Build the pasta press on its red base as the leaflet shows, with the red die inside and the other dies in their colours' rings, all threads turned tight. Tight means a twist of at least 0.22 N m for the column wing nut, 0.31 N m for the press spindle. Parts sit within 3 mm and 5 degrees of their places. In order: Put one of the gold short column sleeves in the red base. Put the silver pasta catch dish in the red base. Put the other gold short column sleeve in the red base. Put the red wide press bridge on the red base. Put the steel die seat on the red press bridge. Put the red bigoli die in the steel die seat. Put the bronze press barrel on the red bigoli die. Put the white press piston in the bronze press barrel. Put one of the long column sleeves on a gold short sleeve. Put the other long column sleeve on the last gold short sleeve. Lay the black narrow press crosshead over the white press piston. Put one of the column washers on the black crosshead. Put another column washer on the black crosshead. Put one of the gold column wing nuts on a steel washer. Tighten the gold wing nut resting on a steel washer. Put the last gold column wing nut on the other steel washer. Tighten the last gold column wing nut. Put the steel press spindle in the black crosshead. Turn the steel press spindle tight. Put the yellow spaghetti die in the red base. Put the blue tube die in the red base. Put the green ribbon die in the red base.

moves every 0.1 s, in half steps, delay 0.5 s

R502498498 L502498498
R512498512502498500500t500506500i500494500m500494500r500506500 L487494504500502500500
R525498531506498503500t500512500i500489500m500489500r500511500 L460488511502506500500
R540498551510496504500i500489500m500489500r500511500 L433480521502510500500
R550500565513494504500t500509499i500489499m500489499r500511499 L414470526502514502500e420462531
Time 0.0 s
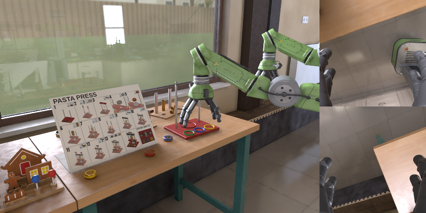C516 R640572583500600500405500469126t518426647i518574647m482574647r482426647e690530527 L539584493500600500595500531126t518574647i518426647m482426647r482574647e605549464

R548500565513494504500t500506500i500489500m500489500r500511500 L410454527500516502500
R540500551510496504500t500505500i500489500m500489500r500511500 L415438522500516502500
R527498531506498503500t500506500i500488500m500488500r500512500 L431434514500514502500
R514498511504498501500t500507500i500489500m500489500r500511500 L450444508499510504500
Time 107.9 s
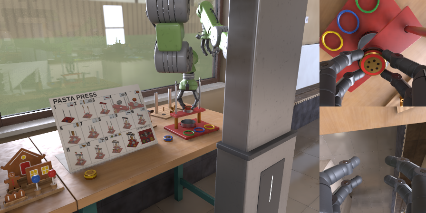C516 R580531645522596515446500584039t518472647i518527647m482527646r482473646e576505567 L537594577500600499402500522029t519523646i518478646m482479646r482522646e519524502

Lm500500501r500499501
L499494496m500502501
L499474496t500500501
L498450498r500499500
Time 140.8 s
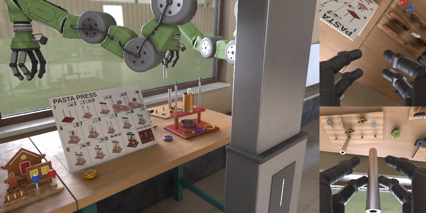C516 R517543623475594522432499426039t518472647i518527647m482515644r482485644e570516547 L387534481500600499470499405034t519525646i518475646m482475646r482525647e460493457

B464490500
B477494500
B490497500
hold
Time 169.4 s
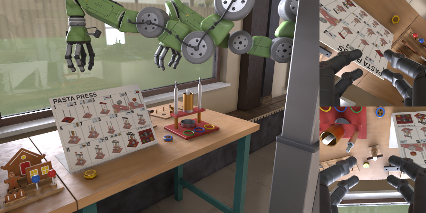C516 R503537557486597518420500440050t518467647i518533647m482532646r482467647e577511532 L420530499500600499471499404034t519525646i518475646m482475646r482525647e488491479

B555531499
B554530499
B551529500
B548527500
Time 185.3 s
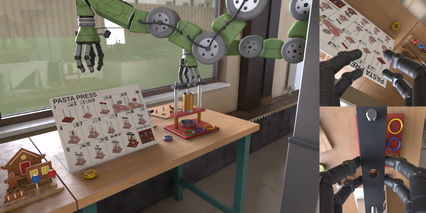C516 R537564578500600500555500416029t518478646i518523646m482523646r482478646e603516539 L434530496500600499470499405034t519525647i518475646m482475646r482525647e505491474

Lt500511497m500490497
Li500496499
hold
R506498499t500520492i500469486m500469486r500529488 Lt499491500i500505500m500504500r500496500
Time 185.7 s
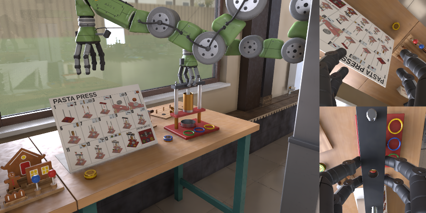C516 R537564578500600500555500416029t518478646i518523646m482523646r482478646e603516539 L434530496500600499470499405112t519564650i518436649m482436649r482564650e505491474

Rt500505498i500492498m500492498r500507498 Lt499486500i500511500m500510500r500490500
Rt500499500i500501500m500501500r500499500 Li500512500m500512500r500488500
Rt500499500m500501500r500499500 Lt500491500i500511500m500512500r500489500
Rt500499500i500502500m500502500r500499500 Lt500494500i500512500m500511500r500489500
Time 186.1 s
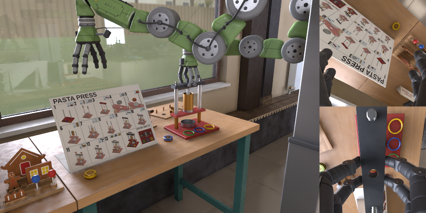C516 R537564578500600500555500416029t518478646i518523646m482523646r482478646e603516539 L434530496500600499470499405126t519575647i518426646m482426646r482573647e505491474

Rt500499500i500502500m500502500r500499500 Li500512500m500512500r500489500
Rt500494500i500506500m500506500r500493500 Lt500496500i500512500m500512500r500489500
Rt500493500i500506500m500506500r500493500 Lt500494500i500512498m500512499r500489500
R502500498m500504500 Lt500493500i500512493m500512494r500489495
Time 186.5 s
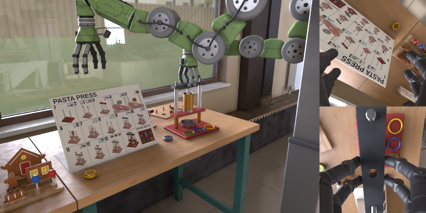C516 R537564578500600501555500416034t518476646i518525647m482525646r482476646e603516539 L434530496500600499470499405106t518561647i518439647m482439647r482561647e505491474

Ri500502500 Lt500492500i500512488m500512489r500488491
Lt500491498i500512486m500512485r500488485
Lt500491495i500511490m500510489r500489488
Lt500491491i500510495m500510494r500490492
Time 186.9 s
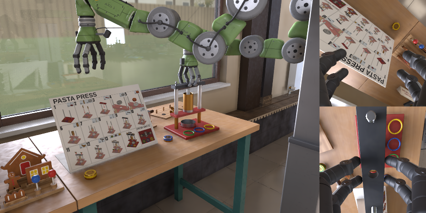C516 R537564578500600501555500416043t518471646i518530647m482530646r482471646e603516539 L434530496500600499470499405085t518554647i518453646m482453647r482549647e505491474

Lt500491488i500508498m500508498r500490497
Lt500488488m500505499r500497499
Lt500490492m500504500r500496500
Lt500492496m500502500
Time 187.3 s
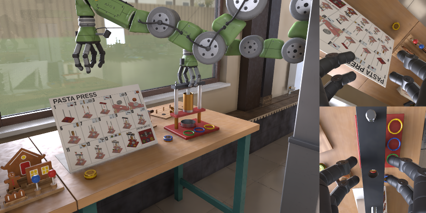C516 R537564578500600500555500416048t518468646i518532647m482531646r482468646e603516539 L434530496500600499470499405058t518543645i518469632m482469632r482533633e505491474

Lt500494499
Lt500504503i500501500m500501500
Lt500497500r500499500
hold
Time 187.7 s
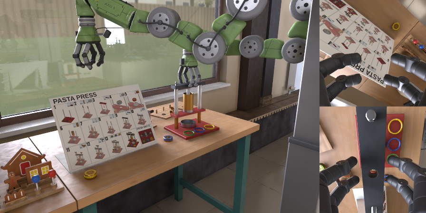C516 R537564578500600500555500416048t518468646i518532647m482531646r482468646e603516539 L434530496500600499470499405037t518530631i518476630m482476630r482526631e505491474

hold
hold
hold
hold
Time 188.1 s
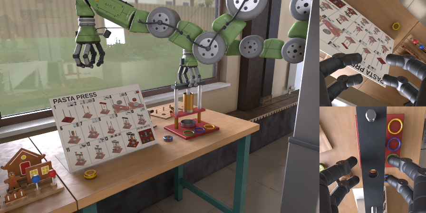C516 R537564578500600500555500416048t518468646i518532647m482531646r482468646e603516539 L434530496500600499470499405035t518528632i518477630m482477631r482523631e505491474

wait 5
R504490501
R504468501
R509448506500502500500
R525444520498512502500
R550450541497526504500
R576456564497538506500
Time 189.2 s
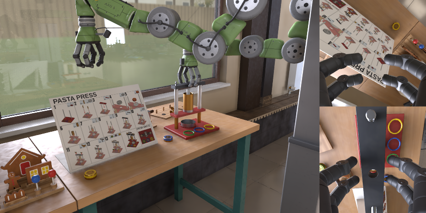C516 R537564578500600500555500416048t518468646i518532647m482531646r482468646e603515539 L434530496500600499470499405030t518523630i518478630m482477631r482523631e505491474

R596460581497546508500
R606464591497550508500
R608468594499550506500
R608472594501550506500
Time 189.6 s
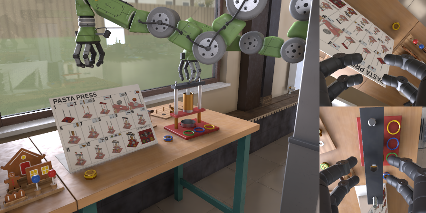C516 R540554580499600500550500413048t518468646i518532647m482531646r482468646e605510541 L434530496500600500470500405030t518523630i518478630m482477631r482523631e505491474

R606476591501550506500
R608480592501550508500
R610482590501550508500
R613484588503550507500
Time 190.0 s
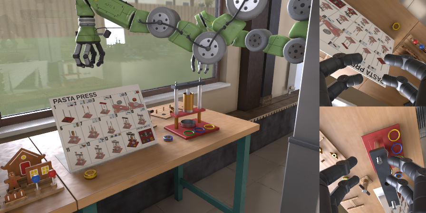C516 R559547597494600499520500402048t518468646i518532647m482531646r482468646e615509546 L434530496500600499470499405030t518523630i518478630m482477631r482523631e505491474

R615482585505550505500
R618480579505550505500
R621476574505550505500
R622474570507550505500
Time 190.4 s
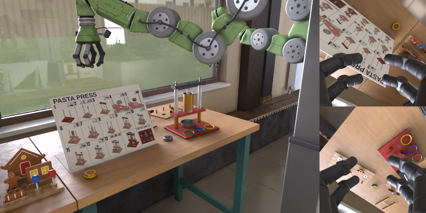C516 R580542616488599502484500401048t518468646i518532647m482531646r482468646e624509553 L434530496500600500470500405030t518523630i518478630m482477631r482523631e505491474

R620474567507550505500
R617474563507548505500
R606476557506544503500e538490537
R582482542506534501500e530488527
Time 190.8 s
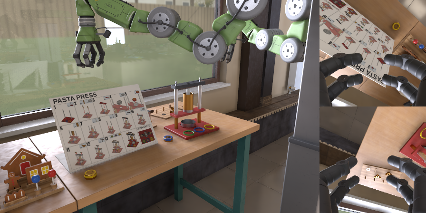C516 R603538633485598509450500413048t518468646i518532647m482531646r482468646e632509561 L434530497500600499470499405030t518523630i518478630m482477631r482523631e505491474

R554488528504522501500
R526494513504510501500
hold
hold
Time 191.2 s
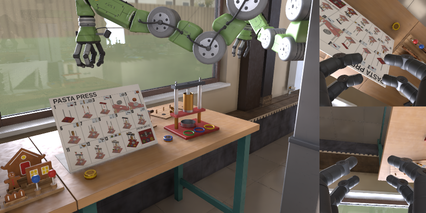C516 R628533647486597518424501435048t518468646i518532647m482531646r482468646e642508569 L434530496500600499470499405030t518523630i518478630m482477631r482523631e505491474

R499498496
hold
B505501500
B512503500
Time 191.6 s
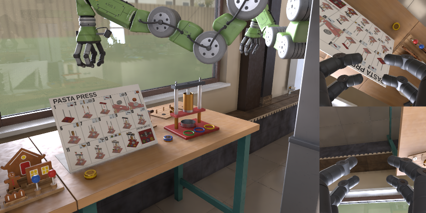C516 R638531653487597522415501447048t518468646i518532647m482531646r482468646e644507571 L435530497500600499470499405030t518523630i518478630m482477631r482523631e505491474

B520505500
B527507500
B535509499
B541510499
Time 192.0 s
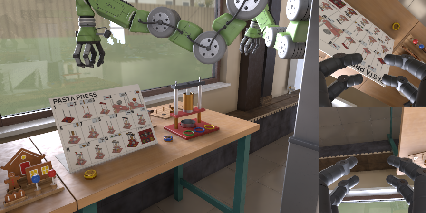C516 R637531653488597522416502446048t518468646i518532647m482531646r482468646e644507571 L434530497500600499470499405030t518523630i518478630m482477631r482523631e504491475

B545511499
B549512500
B552513499
B553514499
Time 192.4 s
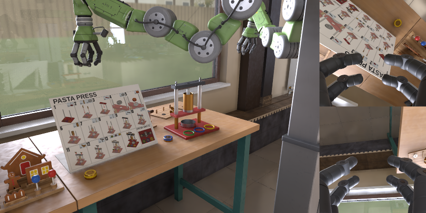C516 R631531658487597522416502446048t518468646i518532647m482531646r482468646e635507578 L428529502500600500470499405030t518523630i518478630m482477631r482523631e496491482

B553514499
B553513500
B552512500
B549512499
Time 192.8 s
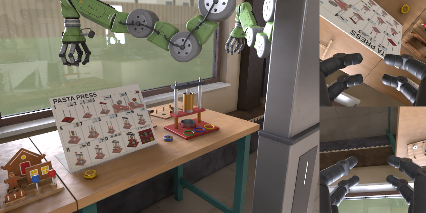C516 R615531671488597522415502447048t518468646i518532647m482531646r482468646e620507591 L412530515500600499470499405030t518523630i518478630m482477631r482523631e480491494

B544511499
B538510499
B532508500
B526507500
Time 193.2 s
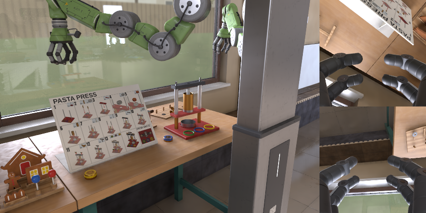C516 R598531685488597522415502447048t518468646i518532647m482531646r482468646e603507605 L394530529500600499470499405030t518523630i518478630m482477631r482523631e462491508

B519505500
B511503500
hold
hold
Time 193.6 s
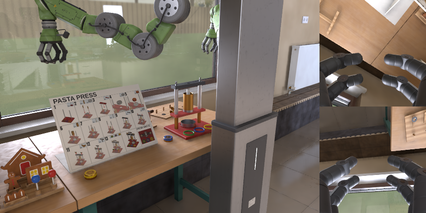C516 R584531697488597522415502447048t518468646i518532647m482531646r482468646e590507615 L380530542500600499469499405030t518523630i518478630m482477631r482523631e450491519

hold
hold
hold
hold
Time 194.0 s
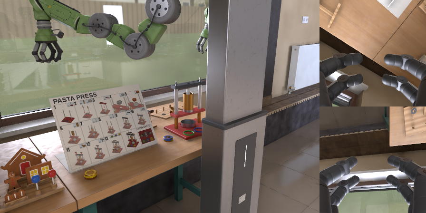C516 R578531701488597522415502447048t518468646i518532647m482531646r482468646e585507618 L374530546500600499469499405030t518523630i518478630m482477631r482523631e445491522

hold
hold
hold
hold
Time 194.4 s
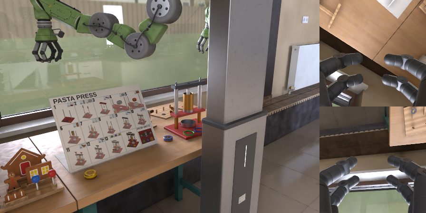C516 R579531700488597523415502447048t518468646i518532647m482531646r482468646e585507619 L375529545500600500469499405030t518523630i518478630m482477631r482523631e445491523

L523510510
L544526528500502500500
L569544548500504500500
L583552559500506500500
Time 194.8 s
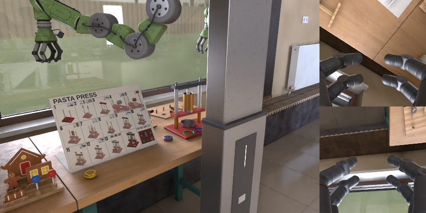C516 R578531701488597522415502447048t518468646i518532647m482531646r482468646e585507619 L375530546500600499469499405030t518523630i518478630m482477631r482523631e445491523

L594560565500506500500
L596562565500506498500
L598564566
L596564565500506498500
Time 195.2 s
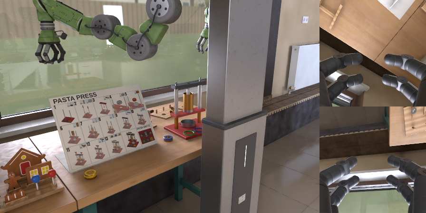C516 R579531700488597523415502447048t518468646i518532647m482531646r482468646e585507619 L380533549499600499469499405030t518523630i518478630m482477631r482523631e451496524

L594566565500506498500
L594566567500506498500
L594564567502506498500
L596564567502506498500i500499500
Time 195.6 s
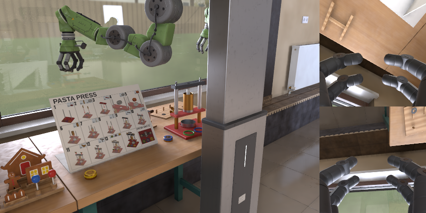C516 R579531701488597522415502447048t518468646i518532647m482531646r482468646e585507619 L399546563499600499465499406030t518523630i518478630m482477631r482523631e466506527

L596562565500506498500
L596560565
L596560565502504498500
L599560564502506498500
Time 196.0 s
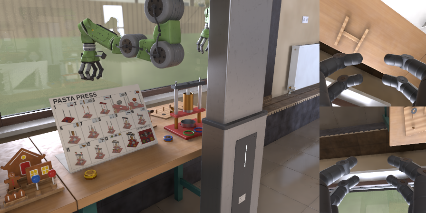C516 R579531701488597522415502447048t518468646i518532647m482531646r482468646e585507619 L419559577499600499461499408030t518523630i518478630m482477631r482523631e478514528

L599558564502506500500
L598556566502506500500
L598556566502506498500
L600554566502506498500
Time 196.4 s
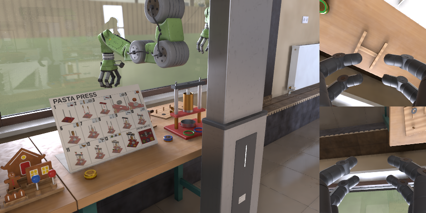C516 R579531701488597522415502447048t518468646i518532647m482531646r482468646e585507619 L439572591500600499458499409030t518523630i518477630m482477631r482523631e486520530

L601554564502506498500
L599554564502506498500
L599554564502506498500
L599554564
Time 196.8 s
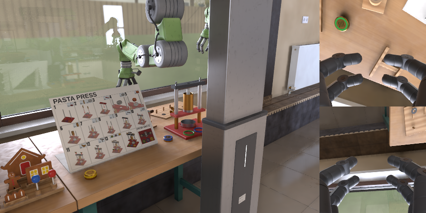C516 R579531701488597522415502447048t518468646i518532647m482531646r482468646e585507619 L459584605499600499454499411030t518523630i518477630m482477631r482523631e492524535

L593554561502504498500
L582552553502506500500
L560544539
L538534525
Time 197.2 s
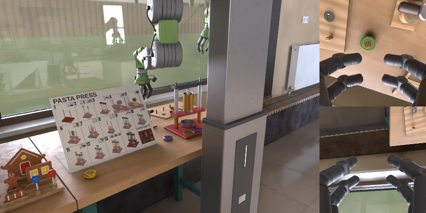C516 R579531701488597522415502447048t518468646i518532647m482531646r482468646e585507619 L480596618500600499450499413030t518523630i518477630m482477631r482523631e497527545

L516518511
L504504501502502498500
hold
hold
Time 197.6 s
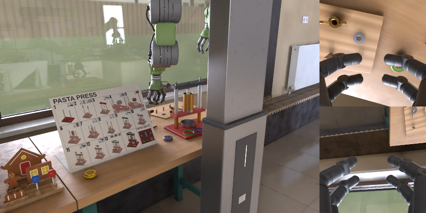C516 R579531701488597522415502447048t518468646i518532647m482531646r482468646e585507618 L498607630499600499447499415030t518523630i518477630m482477631r482523631e503527556

hold
hold
L498500498
L496500497
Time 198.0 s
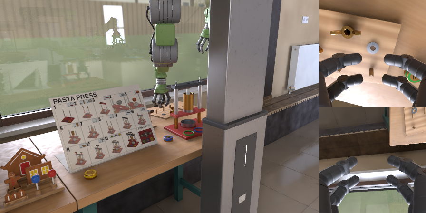C516 R579531701488597522415502447048t518468646i518532647m482531646r482468646e585507618 L502611633500600499446499416030t518523630i518477630m482477631r482523631e504527558

L496498497
hold
hold
hold
